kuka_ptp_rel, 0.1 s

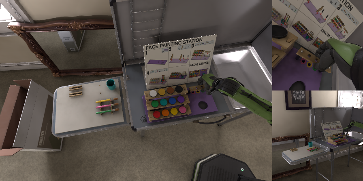R joints 25 31 82 -86 51, 560 -457 873, -1 1 -100, 52 -85 -1, 23, tips 15 27 124, 24 64 125, 7 65 125, -10 44 56. Torso joints 717. Base. Camera 768 47 1691, 17 -37 -91, -93 -37 -2

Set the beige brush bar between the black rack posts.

PTP_REL {A1 -0.02, A2 0.01, A3 0.07, A4 -0.05, A5 0.01}
GRIP(9.2)
SET_thumb({thumb_x -1.3, thumb_y -16.6, thumb_z 4.8})
SET_index({index_x 1.3, index_y 8.6, index_z 3.5})
SET_middle({middle_x 0.6, middle_y 8.2, middle_z 3.5})
